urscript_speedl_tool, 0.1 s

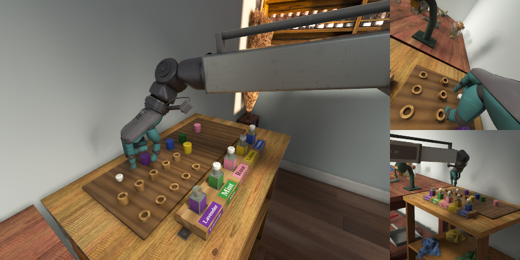R -141 282 379, 0 100 -1, -83 -1 -56, 20, tips 15 20 122, 15 75 123, 6 36 86, -9 32 78, -18 32 70. Camera 367, -1 46 89, 100 2 0

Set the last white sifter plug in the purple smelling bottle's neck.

speedl(in_tool([-0.115, 0.155, 0.058, 0.01, 0.00, 0.74]), a=5)
rq_move(201)
set_thumb([0.000, 0.000, 0.000])
set_index([0.000, 0.000, 0.000])
set_middle([0.000, 0.000, 0.000])
set_ring([0.000, 0.000, 0.000])
set_little([0.000, 0.000, 0.000])
